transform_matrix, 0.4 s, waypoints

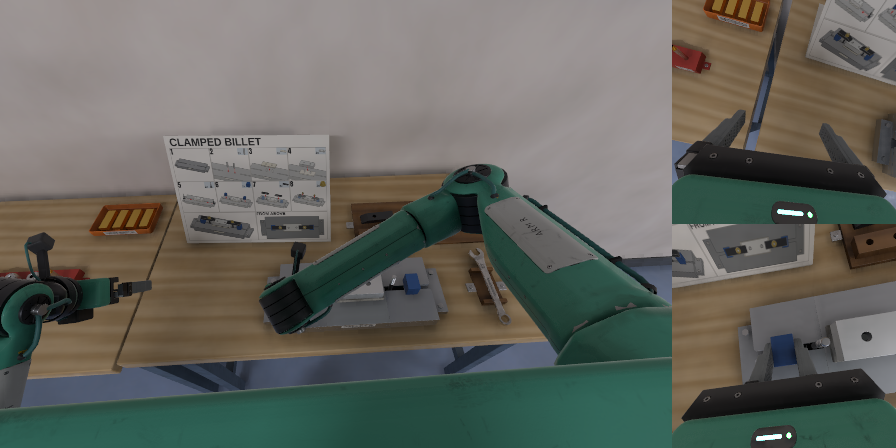R 427 63 920, 54 -1 -84, -1 -100 0, 30. L 410 431 1003, 51 3 -86, 6 -100 0, 110. Base. Head -4 52. Camera 129 -3 1543, 61 -4 -79, -7 -100 0
right matrix: 0.841 -0.010 0.540 0.427 -0.008 -1.000 -0.006 0.063 0.540 0.000 -0.841 0.920; gripper: 0.030
left matrix: 0.857 0.059 0.512 0.410 0.051 -0.998 0.031 0.431 0.513 0.000 -0.858 1.003; gripper: 0.110
base: 0.000 0.000 0.000
head: -0.069 0.907

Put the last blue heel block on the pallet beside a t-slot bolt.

right matrix: 0.841 -0.009 0.541 0.427 -0.008 -1.000 -0.004 0.063 0.541 -0.001 -0.841 0.913; gripper: 0.000
left matrix: 0.857 0.059 0.512 0.410 0.051 -0.998 0.030 0.431 0.513 0.000 -0.858 1.003
head: -0.066 0.907
